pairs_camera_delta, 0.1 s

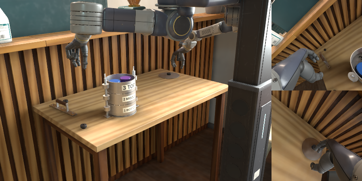R 276 -160 1866, 2 94 34, -68 -24 70, 44, tips 15 17 124, 24 76 125, 6 76 126, -10 40 66, -22 40 59. L -246 -115 1270, 2 94 35, 67 24 -70, 44, tips 15 -17 124, 24 -76 125, 6 -76 126, -10 -41 66, -21 -39 60. Base. Camera 579, -2 -94 -34

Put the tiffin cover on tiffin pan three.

R: position x=-3 y=+2 z=+4 rotation rx=-0.2 ry=+0.0 rz=-0.1 grip=-1 thumb thumb_x=+0 thumb_y=+0 thumb_z=+0 index index_x=+0 index_y=+0 index_z=+0 ring ring_x=+0 ring_y=+0 ring_z=+0 little little_x=+0 little_y=+0 little_z=-1 | L: position x=-3 y=+1 z=+5 rotation rx=-0.3 ry=+0.1 rz=-0.2 grip=+1 thumb thumb_x=+0 thumb_y=+0 thumb_z=+0 index index_x=+0 index_y=+0 index_z=+0 ring ring_x=+0 ring_y=-1 ring_z=+0 little little_x=+0 little_y=+0 little_z=+0 | base forward=+35 left=-3 turn_left=+0.1
